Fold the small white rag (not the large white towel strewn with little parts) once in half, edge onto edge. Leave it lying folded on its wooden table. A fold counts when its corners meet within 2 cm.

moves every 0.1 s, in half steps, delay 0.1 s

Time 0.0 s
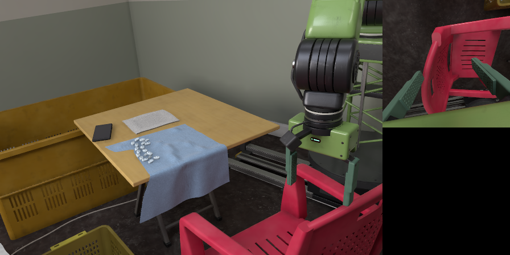C524 R552605393500600500429500570104e594460463

hold
R500486500
R500466500
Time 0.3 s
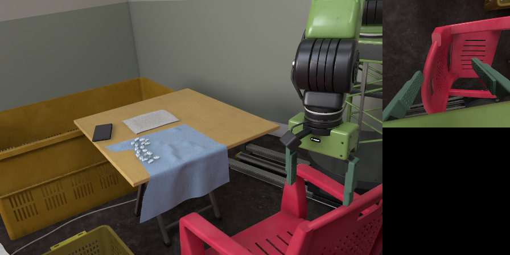C524 R552604393500600500429500570104e594459463

R500450500
R500448500
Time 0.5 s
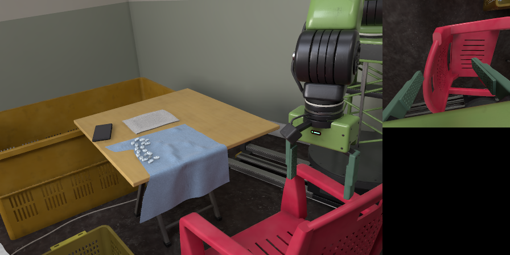C524 R551598393500600500429500570104e595456465

R500464500
R500486500
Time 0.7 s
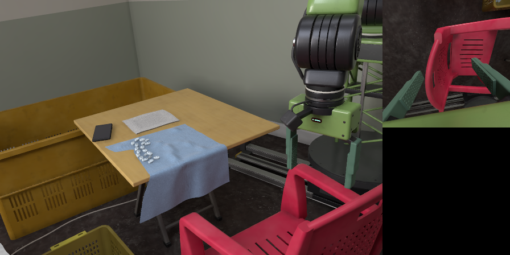C524 R552594393500600500429500570104e596453467

hold
hold
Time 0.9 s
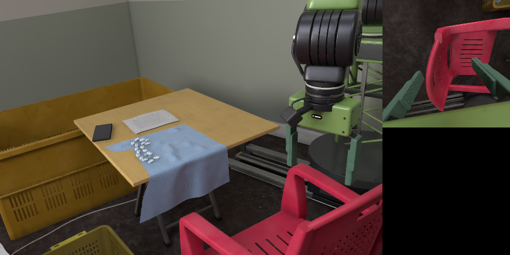C524 R552594393500600500429500570104e596453467

hold
B500500496
B500501486
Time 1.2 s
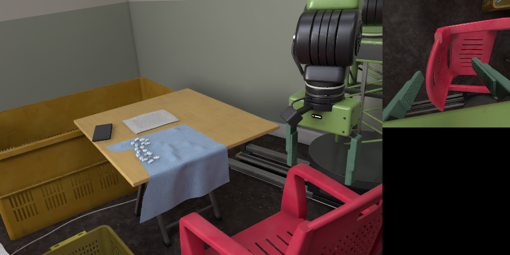C524 R552594393500600500429500570104e596453467

B500502473
B500502460
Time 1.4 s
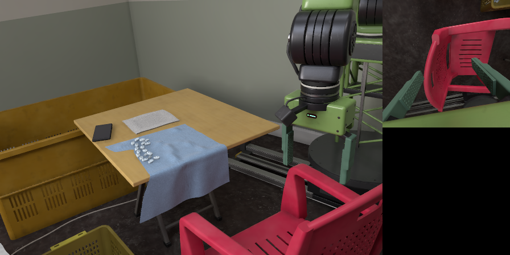C524 R546594396500600500431500572104e590453470

B500503449
B500504440
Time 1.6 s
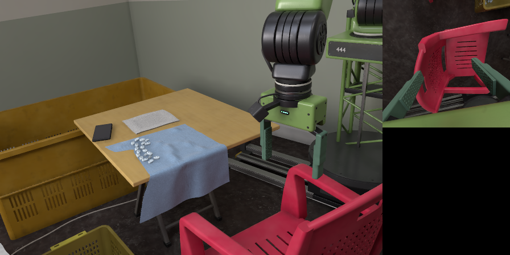C524 R532594406500600500436500577104e581453477

B499504433
B499504429
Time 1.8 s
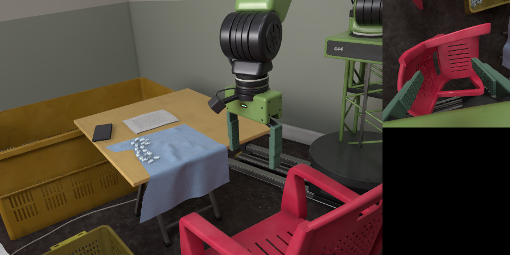C524 R514594420500600500444500583104e569453488

R500498500 B499505427
B499505428
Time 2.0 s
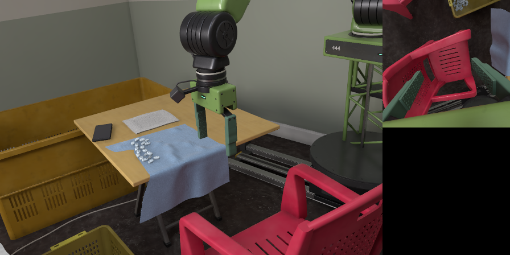C524 R496594440500600500454500589104e558453500

B499504432
B498503438
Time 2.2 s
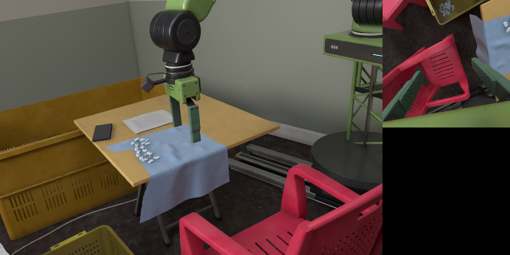C524 R480593461500600500464500593104e548453514

B498503447
B499502458
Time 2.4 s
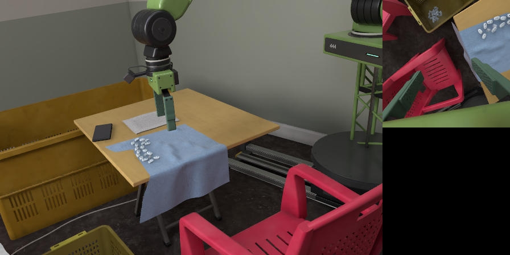C524 R471594476500600500471500596104e544453520

B500501470
B500501482
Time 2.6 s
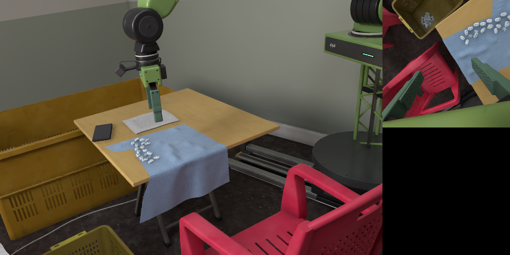C524 R462594493500600500478500598104e538453532

hold
hold
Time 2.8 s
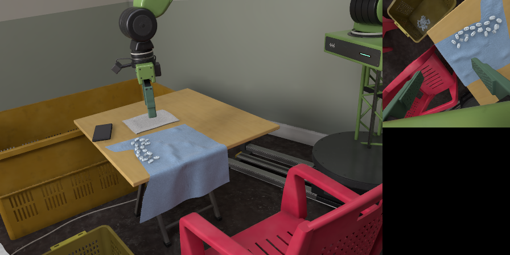C524 R460594498500600500481500598104e538453534

hold
hold
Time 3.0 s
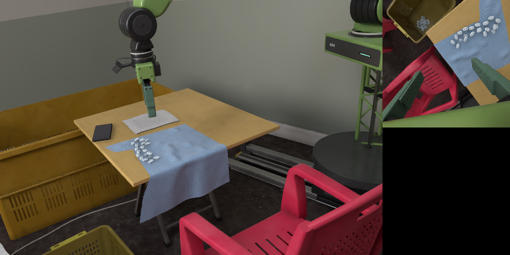C524 R460594497500600500480500598104e538453534

R501502520500506500460
R502506543500514500460
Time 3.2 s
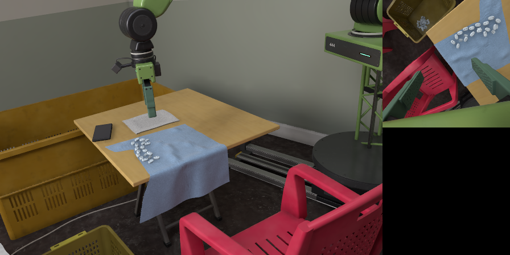C524 R460594497500600500480500598104e538453534

R504510567498522500460
R508514582498528500460
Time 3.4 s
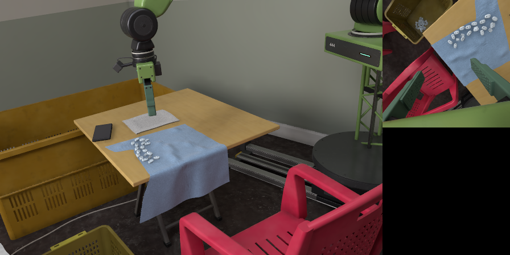C524 R460594503500600500488500599088e537451539

R507516595498530500460
R506518599498532500468
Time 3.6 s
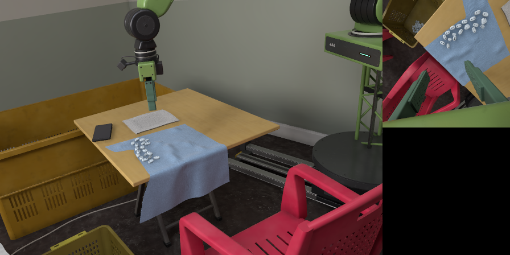C524 R461596513499600499499501600060e536449545

R507520603498534500500
R509520603498534500500
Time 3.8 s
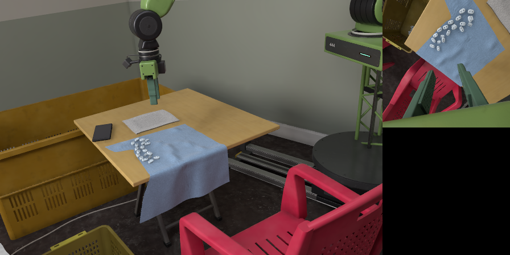C524 R462598525499600498512502599035e534448552

R507524601500534500500
R507526601500534500500
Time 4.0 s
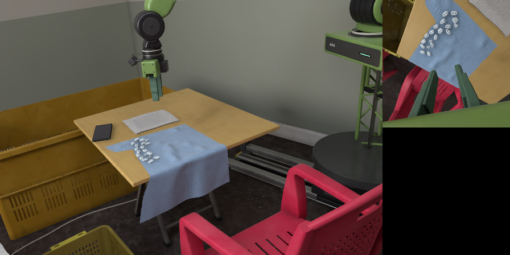C524 R463601536498600497525503597035e533447559

R507528601498534500500
R509528601498534500500
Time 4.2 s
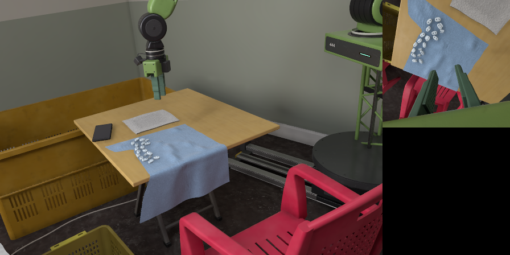C524 R464604547498600497538503593035e531447566

R509532601500532500500
R508534599500532500500
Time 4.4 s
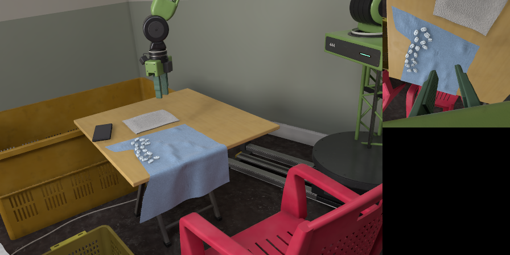C524 R464607559497600497549504587035e529448574

R506536597499534502500
R506540597499534502500
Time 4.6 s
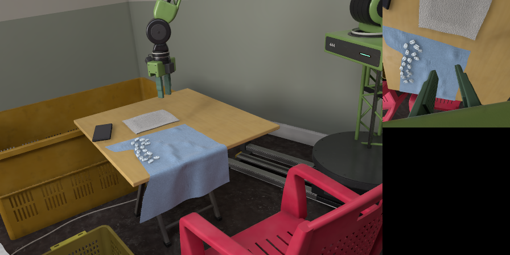C524 R465611570497600497560505580035e527450581

R505544596498534500500
R507548593498534500500
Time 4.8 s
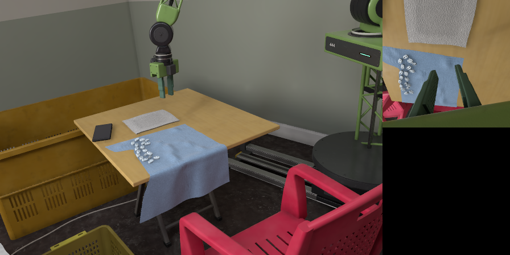C524 R466616581495600496570506571035e524452589

R506546583500530500500
R505540569500526500500
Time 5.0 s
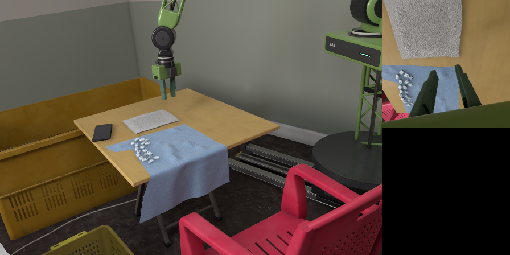C524 R467621591495600496579506561035e522456595

R504532549500518502500
R502524534500512500500
